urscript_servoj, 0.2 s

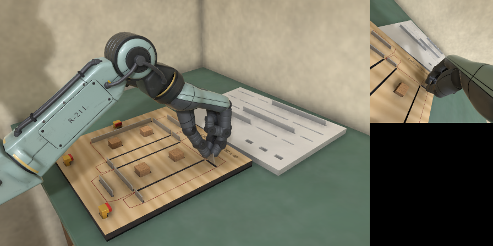R joints 14 2 120 -7 -80 -6, 559 -137 54, 2 -18 -98, 97 -21 6, 0, tips 20 48 148, 30 65 149, 9 63 150, -14 51 67. Torso joints 623. Base. Camera 110 -535 447, 61 63 -48, 70 -72 -5
servoj([0.2476, 0.0279, 2.0861, -0.1186, -1.3995, -0.1081])
rq_move(255)
set_thumb([0.020, 0.048, 0.148])
set_index([0.030, 0.065, 0.149])
set_middle([0.009, 0.063, 0.150])
set_ring([-0.014, 0.051, 0.067])
set_torso([0.623])
set_base([0.000, 0.000, 0.0000])

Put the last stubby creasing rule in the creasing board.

servoj([0.2549, 0.0296, 2.0766, -0.0964, -1.3927, -0.1367])
set_thumb([0.021, 0.064, 0.143])
set_index([0.029, 0.058, 0.147])
set_middle([0.008, 0.054, 0.145])
set_base([0.000, 0.000, 0.0004])
